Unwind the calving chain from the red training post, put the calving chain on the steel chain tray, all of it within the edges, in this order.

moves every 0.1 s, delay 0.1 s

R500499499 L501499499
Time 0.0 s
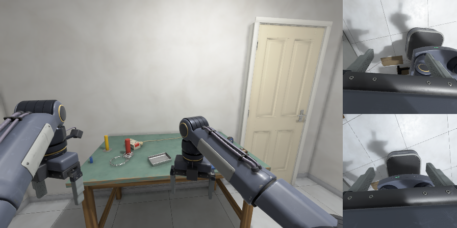C512 R516590344500600500599500483110e553555279 L424576325500600500598500483110e453545258 E510512

R501498499 L500498499
R501495499e500496500 L500495499e500496500
R501491499e500490500 L500490498e501490500
R500486499e500485500 L501485498e501485499
R500482499e501482500 L501482499e500482500
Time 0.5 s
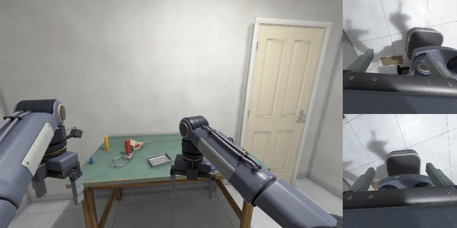C512 R516590344500600500599500483110e553555279 L424576325500600500598500483110e453545258 E510512

R500477499e500480501 L501478499e499479500
R501473499e499478501 L500474499e498478501
R501472498e498479501 L500472499e497478501
R501476499e499479500 L500475499e498479501
R500479499e500479500 L501478499e500479500
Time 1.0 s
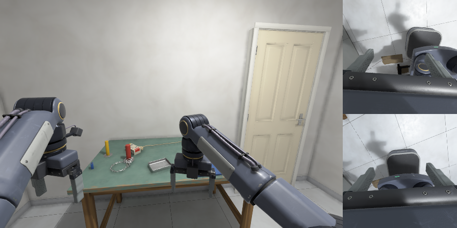C512 R516589344500600500599500483110e552555280 L424574326500600500598500483110e452545259 E510512

R500479499e500478500 L501478499e501478500
R501478499e500479500 L501478498e500478500
R501476499e500479501 L500477498e500478500
R500478499e500479500 L500478499e500478500
R500478499e500478500 L500478499e500478500
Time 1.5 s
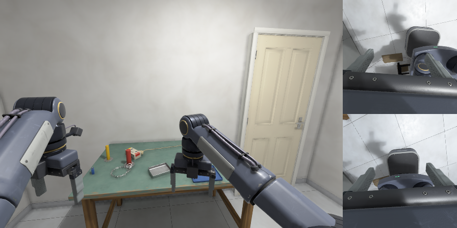C512 R516589344500600500599500483110e552555280 L424574325500600500598500483110e452545259 E510512

R501478499e500479500 L501478499e499479500
R501477499e500479500 L501478499e500479500
R501479498e501479500 L501479499e500479500
R500479498e500479500 L500478498e500479500
R500479499e500479500 L500478498e500479500
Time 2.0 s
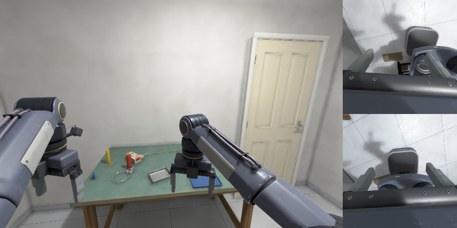C512 R516589344500600500599500483110e552555279 L424574325500600500598500483110e452545258 E510512

R500478499e500479500 L500478498e500479500
R501477499e500478500 L501477499e500478500
R501478499e500479500 L501478499e500479500
R501478499e500479500 L501478499e500478500
R500477498e500478500 L500478498e500478500
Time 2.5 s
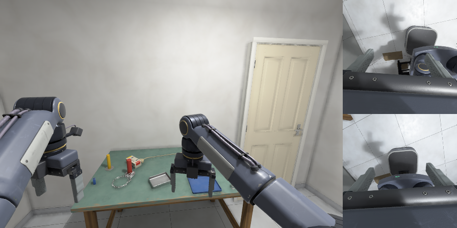C512 R516589344500600500599500483110e552555280 L424574326500600500598500483110e452545259 E510512

R501478498e500479500 L500478498e500479500
R500478499e500479500 L501478499e500479500
R501478499e500479501 L501478499e500479500
R501479499e500479500 L501479499e500479500
R501480499e501479500 L501479498e500479500
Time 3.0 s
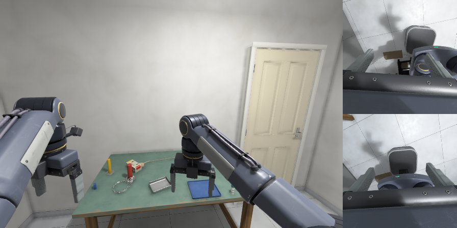C512 R516589344500600500599500483110e552556280 L424574326500600500598500483110e452546259 E510512

R500482498e502478499 L501482498e501478499
R500486498e502480499 L500487498e502481498
R501490499e501487499 L500491499e502488499
L501494499
hold
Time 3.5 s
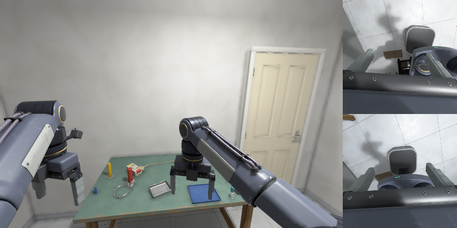C512 R516591344500600500599500483110e553555279 L424576326500600500598500483110e453545258 E510512

hold
hold
hold
R500499498 B503501501
B509502502
B516503504
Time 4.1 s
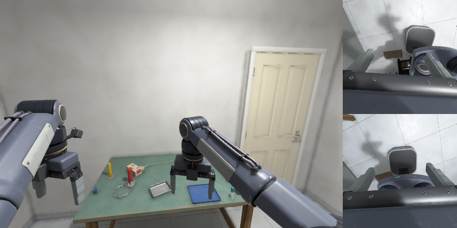C512 R516590345500600500599500483110e553555280 L424576326500600500598500483110e453545259 E510512

L500500501 B523504506
B530505509
B536507510
B542508511
B548509513
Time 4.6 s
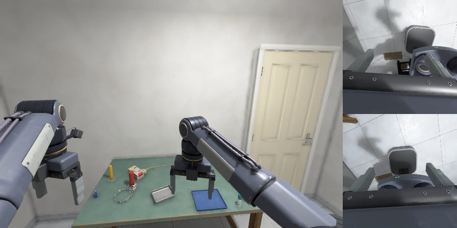C512 R516590345500600500599500483110e553555280 L424576326500600500598500483110e453545259 E510512

B553510515
B559511516
B562512517
B565513518
B568513519
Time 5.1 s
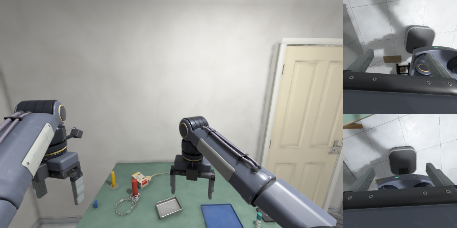C512 R516591344500600500599500483110e553555275 L424576326500600500598500483110e453545255 E510512

B572514520
B574514520
B573514519
B573514520
B573514520
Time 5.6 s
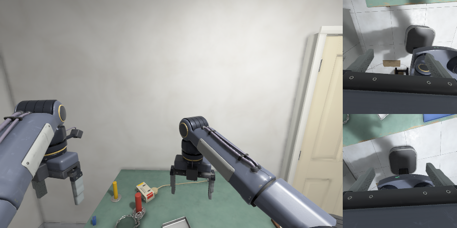C512 R516591344500600500599500483110e553555279 L424576325500600500598500483110e453545258 E510512

B574514520
B570514519
B567513519
B565513518
B562512517
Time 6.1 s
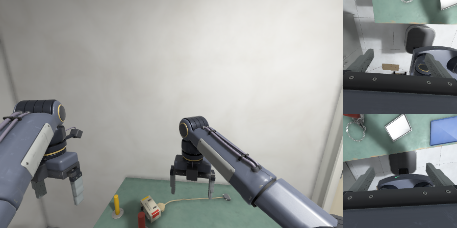C512 R516590344500600500599500483110e553555279 L424576325500600500598500483110e453545258 E510512

B558511516
B551510514
B545509512
B541508511
B535506510
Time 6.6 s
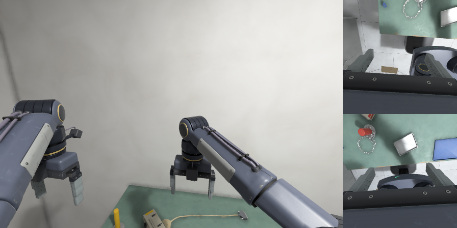C512 R516590344500600500599500483110e553554279 L424576325500600500598500483110e453545258 E510512

B528505508
B521504506
B514502504
B507501502
hold
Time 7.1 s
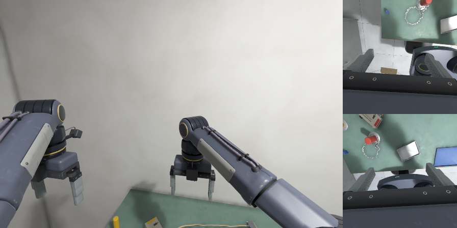C512 R516590344500600500599500483110e553554278 L424576325500600500598500483110e453545257 E510512

hold
hold
hold
hold
E501511
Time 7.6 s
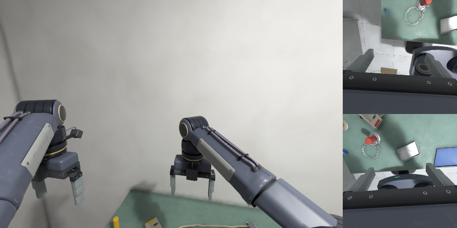C512 R516590344500600500599500483110e553555279 L424576325500600500598500483110e453545258 E510512

E503537
E506572
E508605
E510626
E510631
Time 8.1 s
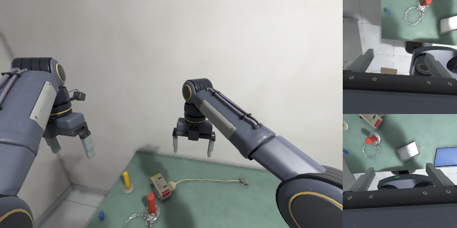C533 R519582345500600500598500480110e554546278 L427568329500600500598500480110e454537260 E512533

E510619
E507590
hold
hold
hold
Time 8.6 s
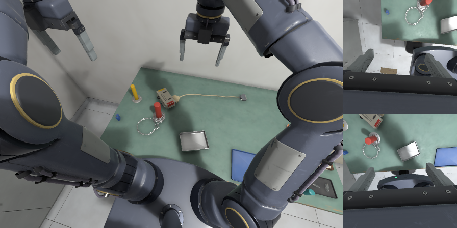C559 R524573349500600500597500477110e556538281 L431559336500600500597500476110e455528267 E514559

hold
hold
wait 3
Le488500496
Le479501494
R500499498 Le476502495
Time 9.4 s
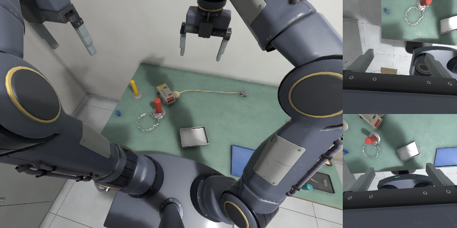C560 R524573349500600500597500476110e556537282 L431559336500600500597500476110e450528266 E514560

Le478503496
Le479503497
Le482503498
Le483503499
Le485503500
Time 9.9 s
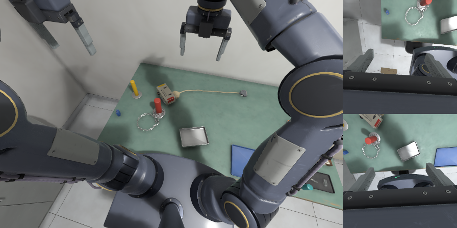C560 R524573349500600500597500476110e556537282 L431558336500600500597500476110e442529264 E514560

L501501498500500500460e487502500
R504499498 L505509498500502500460
R509499496 L508520498500504500460
R518500494 L513533498500506500500
R524499493 L517542497500508500460
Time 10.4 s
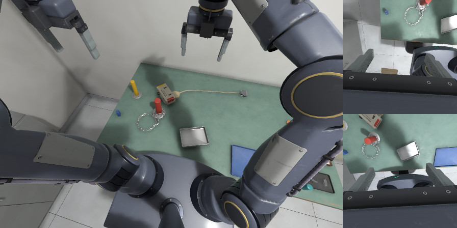C560 R525573349500600500597500477110e557537281 L432563336500600500596500474108e439530262 E514560

R530499492 L519548497501509500460
R535499490 L519550498501509500469
R539499489 L519551498500509500500
R541499489 L519550498500509500500
R543500488 L519552498501509500500
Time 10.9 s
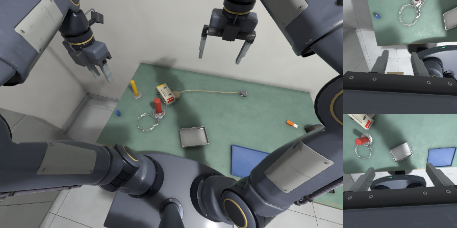C560 R543573344500600500597500477110e568534272 L442591336500600499591500458048e441530258 E514560

R543500488 L518552498501509500500
R540499488 L517552497500509500500
R538499489 L518553498500510499500
R533499491 L517552498501510499500
R529499492 L517553498501509500500
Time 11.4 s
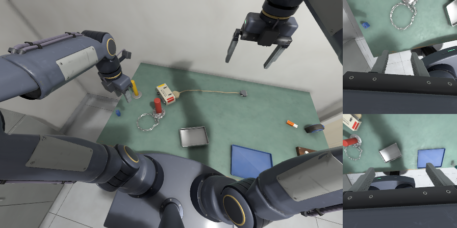C560 R564573339500600500597500477110e575533264 L452619335500600500582500443048e433531267 E514560

R521499493 L516553498500509500500
R513500495 L515552498500509500500
R506499497 L515553498501509500500
L515553498501509500500e475528556
L514552499501509500500e482532557
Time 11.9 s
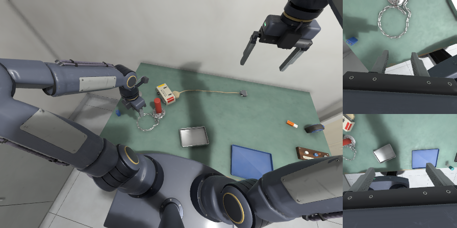C560 R572573337500600500597500477110e577533261 L460647335500600500571500430048e418541292 E514560

L514553499500510499500e490535558
L513552498500510500500e499535555
L511553498501509500500e504538553
L508551498501506500500
L506546499
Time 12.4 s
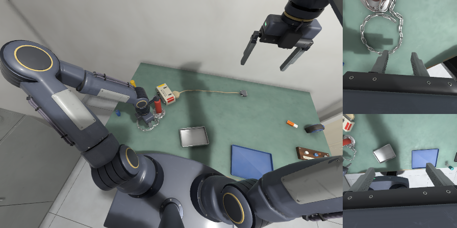C560 R572573337500600500597500476110e577533261 L466676334500600500559500419048e417561321 E514560

L504535499
L502524499
L500513499
hold
hold
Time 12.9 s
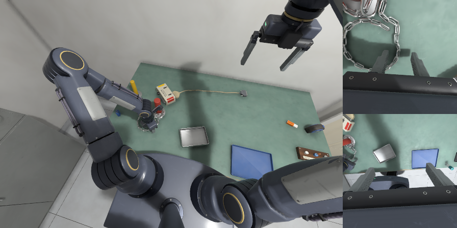C560 R572573337500600500597500476110e577533261 L468690334500600500558500419048e420570330 E514560

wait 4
R500499498 L500499499
hold
hold
L500499499
hold
L500500499
L500503500
L499505500
L499505500
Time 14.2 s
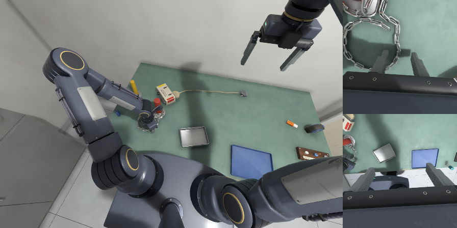C560 R572573337500600500597500476110e577533261 L468691334500600500558500419048e420570330 E514560

L499505499
L500505499
L500505500
L501505500
L500506499
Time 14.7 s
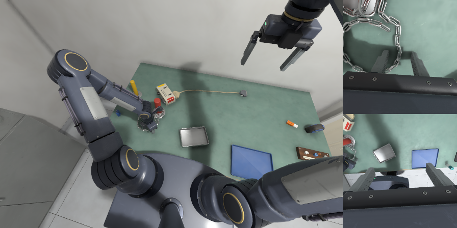C560 R572573337500600500597500476110e577533261 L467694335500600500558500419048e420573332 E514560

L500506499
L500499499
hold
hold
L500500499
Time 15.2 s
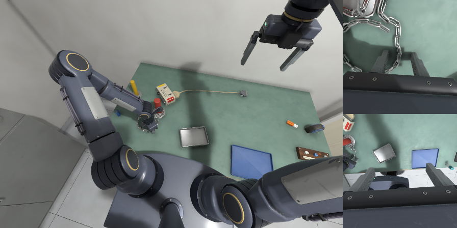C560 R572573337500600500597500476110e577533261 L468694334500600500558500419048e420573332 E514560

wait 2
L500499499500500500460
L500499500500500500460
L500500500500500500460
L500500499
L500499498500500500463
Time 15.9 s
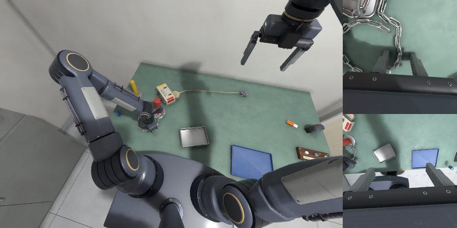C560 R572573337500600500597500476110e577533261 L468694335500600500558500419030e420573332 E514560

L500500499
hold
hold
hold
hold
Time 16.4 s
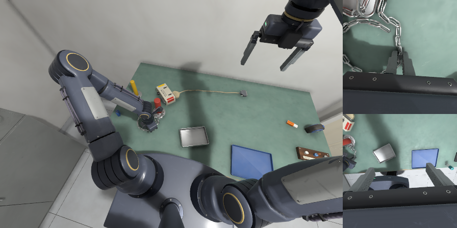C560 R572573337500600500597500476110e577533261 L467694335500600500558500419010e420573332 E514560

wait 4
L500498499
L501493499
L503483500
L506473500
L512465502
L519462503
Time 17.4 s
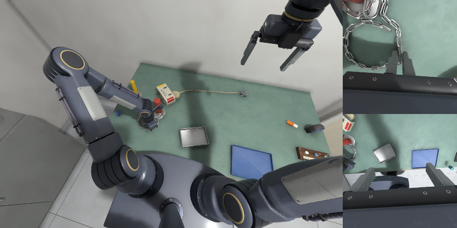C560 R572573337500600500597500476110e577533261 L469686335500600500558500419010e421565327 E514560

L526463507e506483490
L530465510501500499500e508489495
L532468516e510494500
L531471521
L527475527500500499500
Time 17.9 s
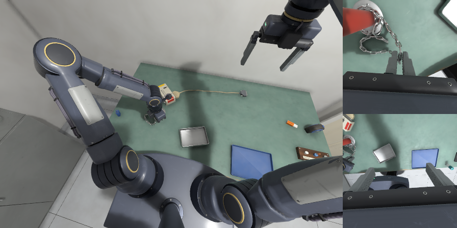C560 R572573337500600500597500476110e577533261 L484668341501600501558500419010e426559325 E514560

L523476532
L521478535501500499500
L521480538
L511481539501500499500
L500480540e500509507
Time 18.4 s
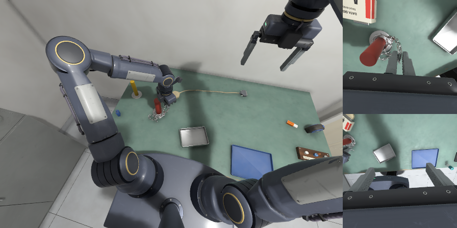C560 R572573337500600500597500476110e577533261 L494657357502600501558500419010e431560328 E514560

L488479539e493507503
L480479535501499499500e491504500
L472479531e488501495
L467480525e486499492
L462481518501500500500e483497489
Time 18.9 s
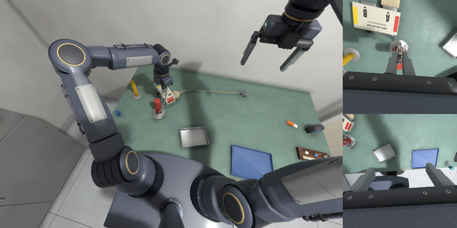C560 R572573337500600500597500476110e577533261 L486646378503600502559500419010e426563328 E514560

L459482511
L461485498501500499500
L463486488
L468485477
L477485470500500500500
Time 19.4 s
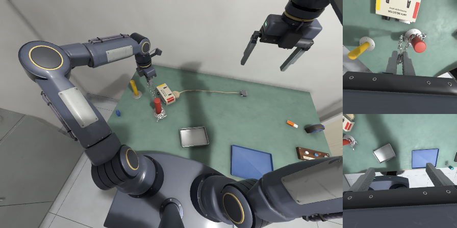C560 R572573337500600500597500476110e577533261 L468638380505600504559500419010e418558318 E514560

L487484464
L497484461500500499500e497479465
L508483462e501480468
L515483466e506483474
L523482471500500499500e509486482
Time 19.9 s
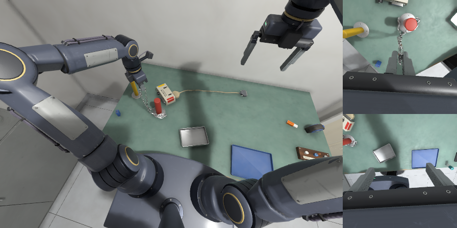C560 R572573337500600500597500476110e577533261 L463629361506600504559500419010e416545298 E514560

L528482477
L532482485
L534482492501500499500
L532482500
L531482505
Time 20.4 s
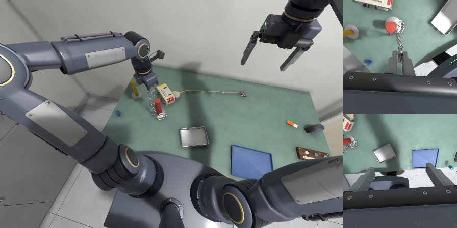C560 R572573337500600500597500476110e577533261 L479621353507600505559500419010e420542298 E514560

L527484509
L523485512501500499500
L516488513
L512491511
L508494509
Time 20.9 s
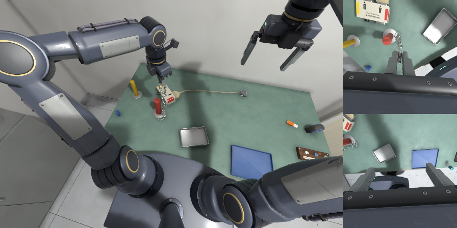C560 R572573337500600500597500476110e577533261 L490613359508600506559500419010e425546308 E514560

L505495508
L503497505
L502498503
hold
L500499500
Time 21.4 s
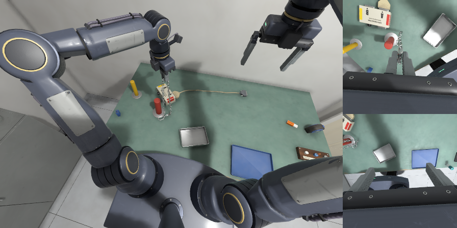C560 R572573337500600500597500476110e577533261 L493612362508600506559500419010e426547311 E514560

hold
hold
hold
hold
hold
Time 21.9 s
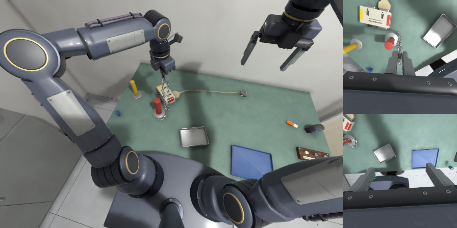C560 R572573337500600500597500476110e577533261 L493612362508600506559501419010e426547311 E514560

hold
hold
hold
hold
hold
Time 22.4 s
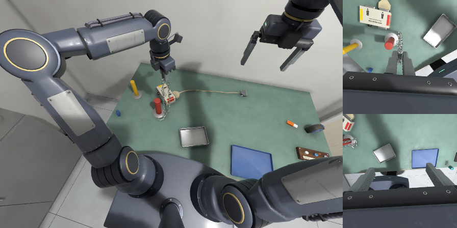C560 R572573337500600500597500476110e577533261 L493612362508600506559500419010e426547311 E514560

hold
hold
hold
hold
hold
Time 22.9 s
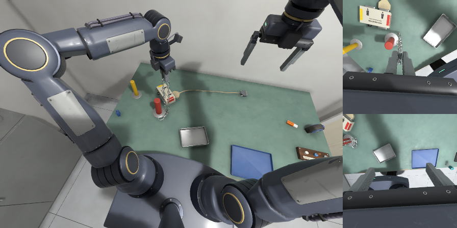C560 R572573337500600500597500476110e577533261 L493612362508600506559500419010e426547311 E514560

hold
hold
hold
hold
hold
